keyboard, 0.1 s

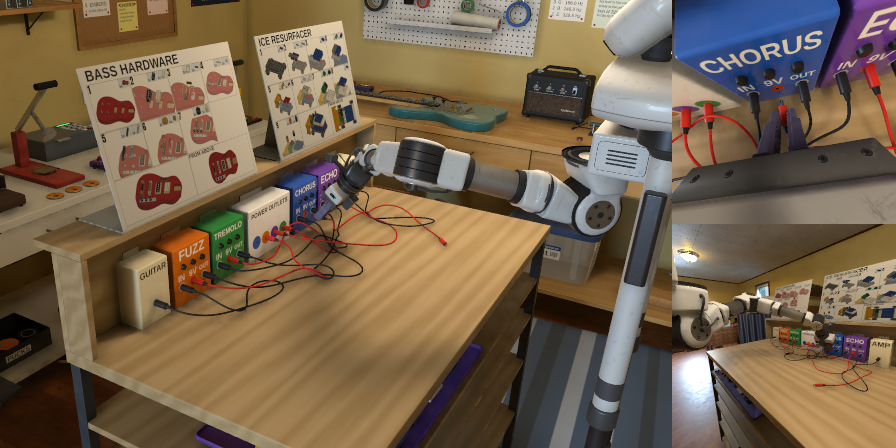R -17 696 1694, -53 79 31, 50 -1 87, 10. Base. Camera 1600, 1 39 92, 100 -3 0

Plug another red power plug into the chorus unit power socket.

> a5 w2 x10
